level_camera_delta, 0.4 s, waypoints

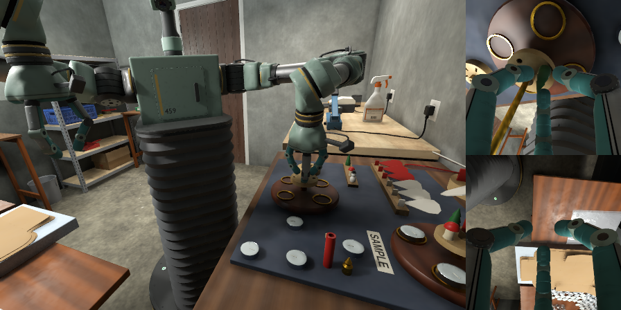R -343 109 390, 0 100 0, -72 0 -69, 31, tips 0 -23 146, 20 12 147, -20 12 146. L 177 249 505, 7 97 24, -28 25 -92, 26, tips 0 21 146, 18 -11 147, -18 -10 147. Base. Camera 352, -2 35 94, 100 6 0

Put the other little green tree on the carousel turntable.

R500500500500500500499t500500500i500500500m500500500 L538446478500500500499t500500500i500500500m500500500 B500500500
